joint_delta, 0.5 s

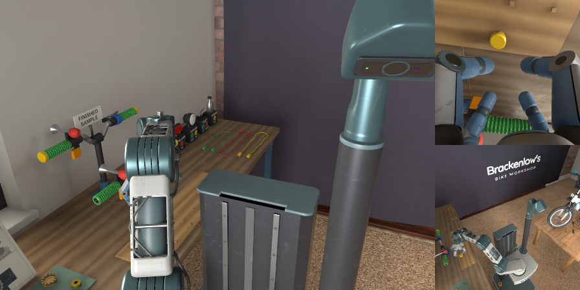R joints 115 38 25 81 -26 62 -90, -383 -436 950, -4 -25 -97, 78 -62 13, 56, tips 0 -37 157, 37 0 157, 0 37 157, -37 0 157. Torso joints 515. Base. Camera 384 158 1570, -83 -36 -42, -39 92 -2

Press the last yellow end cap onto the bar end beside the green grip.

R489511573502583430631499t500501500i500500500m500500500r500500500
